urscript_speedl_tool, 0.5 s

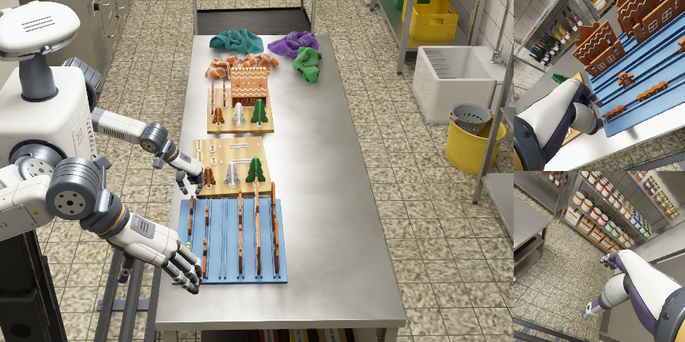R -154 760 746, 0 100 0, 100 0 1, 96, tips 15 -12 123, 21 106 124, 4 106 125, -13 107 122, -28 104 102. L -199 1260 1619, 0 100 0, -100 0 -4, 11, tips 15 -29 124, 15 -65 126, 6 -44 74, -10 -40 66, -21 -39 60. Base. Camera 2189, 0 59 81, 100 -1 0

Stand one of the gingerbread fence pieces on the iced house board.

speedl(in_tool([0.000, 0.000, 0.000, 0.00, 0.00, 0.00]), a=5) # right
rq_move(0) # right
set_thumb([0.000, 0.000, 0.000]) # right
set_index([0.000, 0.000, 0.000]) # right
set_middle([0.000, 0.000, 0.000]) # right
set_ring([0.000, 0.000, 0.000]) # right
set_little([0.000, 0.000, 0.000]) # right
speedl(in_tool([0.002, 0.000, 0.009, 0.00, -0.01, 0.02]), a=5) # left
rq_move(228) # left
set_thumb([0.000, 0.000, 0.000]) # left
set_index([0.000, 0.000, 0.000]) # left
set_middle([0.000, 0.000, 0.000]) # left
set_ring([0.000, 0.000, 0.000]) # left
set_little([0.000, 0.000, 0.000]) # left
set_base([0.000, 0.000, 0.000])
